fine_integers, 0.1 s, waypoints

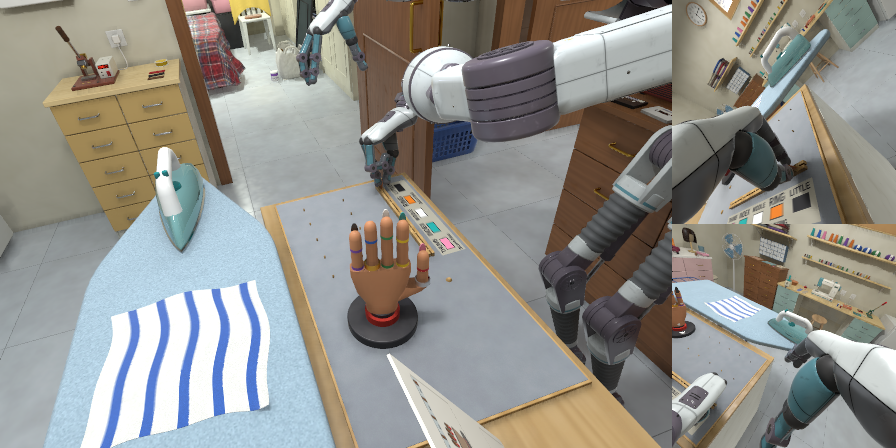R 662 -364 267, -6 25 -97, 97 24 0, 119, tips 21 -14 152, 30 130 154, 6 130 154. L 613 -183 47, 9 33 -94, -96 -24 -18, 0, tips 22 -46 153, 25 -66 155, 9 -54 92. Camera 872 660 573, -13 -79 -60, -97 22 -10
66202,-36383,26706,-18050,-23011,-2364,11900,2136,-1352,15194,2989,12961,15359,579,13024,15450,61348,-18315,4739,-22360,17030,1791,0,2160,-4566,15327,2507,-6561,15536,884,-5407,9249

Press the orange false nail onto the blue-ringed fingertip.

66227,-36343,26681,-18050,-23012,-2363,11900,2126,-1344,15195,2996,12954,15362,572,13017,15452,61425,-18255,6339,-22359,17027,1791,36,2160,-4666,15227,2507,-6261,15436,881,-5477,9228
